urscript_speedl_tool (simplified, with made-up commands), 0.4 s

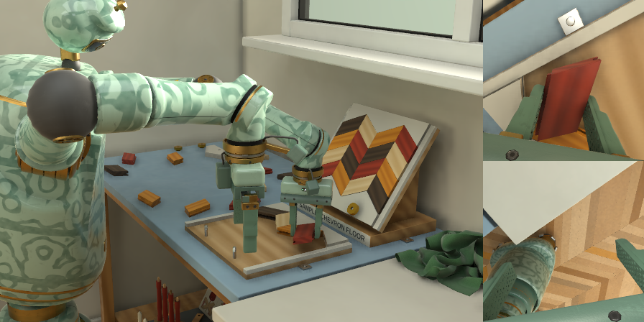R 5 413 985, 0 100 0, 13 0 -99, 110. L 145 574 1363, -1 100 0, -98 0 20, 43. Base. Camera 628, 0 29 96, 100 0 0

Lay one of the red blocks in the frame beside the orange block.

right: speedl(in_tool([0.000, 0.000, 0.000, 0.00, 0.00, 0.00]), a=5)
right: rq_move(0)
left: speedl(in_tool([0.000, 0.000, 0.023, 0.00, 0.00, 0.00]), a=5)
left: rq_move(186)
set_base([0.000, 0.000, 0.000])
